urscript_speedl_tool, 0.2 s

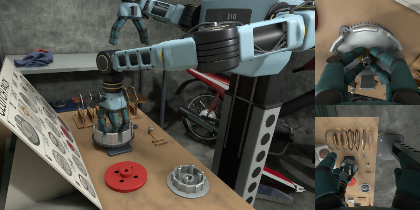R -103 91 876, 0 100 0, 87 0 49, 112, tips 19 -66 131, 19 66 131, -19 66 131, -19 -66 131. L -125 347 637, 0 100 0, -76 0 65, 10, tips 19 12 131, 19 -14 131, -19 -14 131, -19 12 131. Base. Camera 391, 2 37 93, 100 -6 0

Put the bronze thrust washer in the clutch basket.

speedl(in_tool([0.000, 0.000, 0.000, 0.00, 0.00, 0.00]), a=5) # right
rq_move(0) # right
set_thumb([0.000, 0.000, 0.000]) # right
set_index([0.000, 0.000, 0.000]) # right
set_middle([0.000, 0.000, 0.000]) # right
set_ring([0.000, 0.000, 0.000]) # right
speedl(in_tool([0.001, 0.000, 0.007, 0.00, 0.00, 0.00]), a=5) # left
rq_move(255) # left
set_thumb([0.000, 0.000, 0.000]) # left
set_index([0.000, 0.000, 0.000]) # left
set_middle([0.000, 0.000, 0.000]) # left
set_ring([0.000, 0.000, 0.000]) # left
set_base([0.000, 0.000, 0.00])
